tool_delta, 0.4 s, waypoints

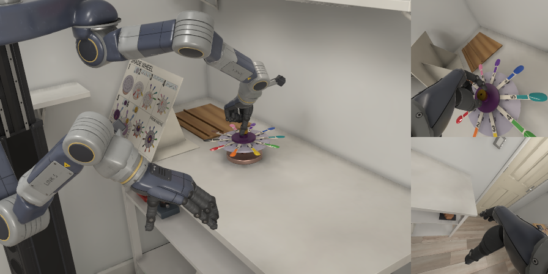R -81 487 724, 8 99 10, 100 -9 4, 96, tips 15 -12 123, 21 106 124, 4 106 125, -13 107 122, -28 104 102. L 82 596 1387, 0 100 0, 44 0 -90, 3, tips 1 -34 124, 31 -61 126, 7 -44 70, -10 -42 62, -22 -41 56. Base. Camera 1496, -3 41 91, 100 7 0

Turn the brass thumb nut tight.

R500500500500500500500 L500500500500500500514t513511500i488491500m500500500r500500500l500500500 B500500500
